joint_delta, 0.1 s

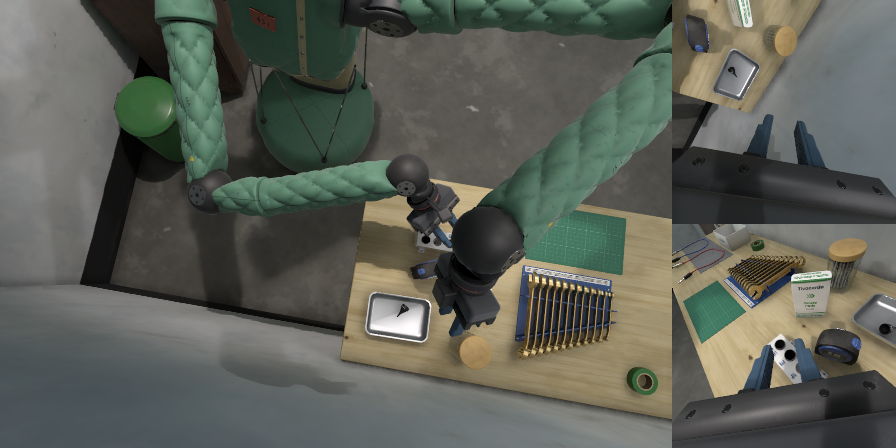R joints 67 -12 -75 102 -146 74 43, 532 512 102, 37 71 -60, 88 -47 0, 30. L joints -14 118 29 115 92 -68 -21, 714 481 329, 55 14 -82, 72 42 55, 31. Torso joints 466. Camera 693 274 1002, -13 -4 -99, -24 97 0

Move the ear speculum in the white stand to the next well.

R492500492491492488498500
